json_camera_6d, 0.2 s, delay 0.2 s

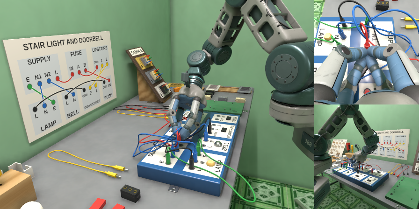R 72 83 697, -28 86 -43, -43 29 86, 0, tips 0 -11 158, 14 0 159, 0 8 158, -9 0 160. Base. Camera 396, -5 -94 -33
{"arm": {"position": [0.072, 0.083, 0.697], "rotation": [-0.859, -0.422, -0.292, -0.431, 0.286, 0.856], "gripper": 0.000, "thumb": [0.000, -0.011, 0.158], "index": [0.014, 0.000, 0.159], "middle": [0.000, 0.008, 0.158], "ring": [-0.009, 0.000, 0.160]}, "base": [0.000, 0.000, 0.000]}

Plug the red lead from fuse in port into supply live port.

{"arm": {"position": [0.074, 0.091, 0.702], "rotation": [-0.859, -0.422, -0.291, -0.431, 0.286, 0.856], "gripper": 0.000, "thumb": [0.000, 0.007, 0.148], "index": [-0.011, 0.000, 0.144], "middle": [0.000, -0.016, 0.143], "ring": [0.018, 0.000, 0.142]}, "base": [0.000, 0.000, 0.000]}
